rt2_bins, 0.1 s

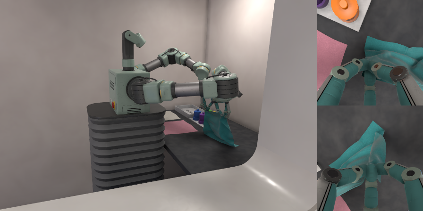R 506 -212 1049, 17 0 -99, -87 -47 -14, 7, tips 0 -10 145, 13 8 144, 9 -3 141. L 512 -34 1049, 17 -4 -98, 79 -59 16, 0, tips 0 2 146, 6 -5 148, -9 -6 142. Base. Camera -227 -1183 1396, 33 91 -24, 94 -34 1

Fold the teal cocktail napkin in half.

0 123 128 123 128 130 128 235 128 128 128 128 128 128 128 128 128 122 128 123 128 130 128 219 128 128 128 128 128 128 128 128 128 128 128 128
